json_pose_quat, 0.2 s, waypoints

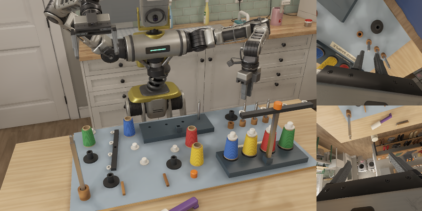R 516 -278 1358, 72 0 -70, 0 100 0, 110. L 394 324 1053, 0 0 -100, -50 87 0, 30. Base. Camera 1401 -266 1652, -85 17 -50, 22 98 -4
{"right": {"position": [0.516, -0.278, 1.358], "rotation": [0.390, -0.001, 0.921, -0.001], "gripper": 0.110}, "left": {"position": [0.394, 0.324, 1.053], "rotation": [0.001, -0.260, 0.966, 0.000], "gripper": 0.030}, "base": [0.000, 0.000, 0.000]}

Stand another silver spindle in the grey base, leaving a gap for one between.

{"left": {"position": [0.395, 0.323, 1.035], "gripper": 0.036}}
